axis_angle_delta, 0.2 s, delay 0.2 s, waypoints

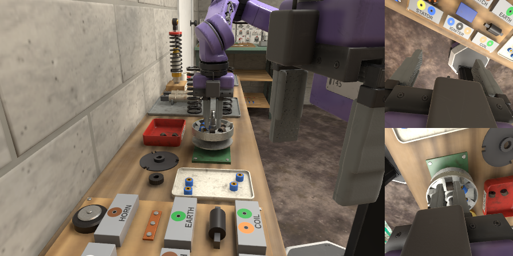R 426 -109 99, 0 0 -100, 96 -28 0, 18. L 451 329 241, 0 0 -100, 0 -100 0, 94. Base. Camera 592 517 352, -16 -91 -38, -98 18 -1

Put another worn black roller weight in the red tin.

right position: 0.1 -0.1 -1.5; rotation: 0.27 -0.12 -0.96 0.5
left position: 0.0 0.0 0.1; rotation: -0.89 0.01 0.46 0.3
base: 0.0 0.0 0.0
